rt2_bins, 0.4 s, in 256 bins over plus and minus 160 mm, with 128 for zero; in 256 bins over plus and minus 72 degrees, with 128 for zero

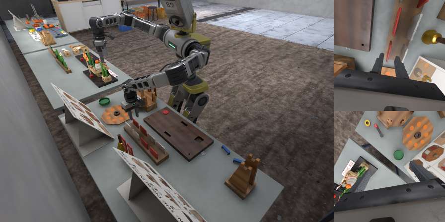R 510 -209 333, 0 0 -100, 34 94 0, 110. L 462 195 108, 0 0 -100, 97 25 0, 30. Base. Camera 623 1008 800, -33 -70 -63, -90 43 -1

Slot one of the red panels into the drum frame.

0 128 128 128 128 128 128 0 127 129 101 128 128 128 185 128 128 128
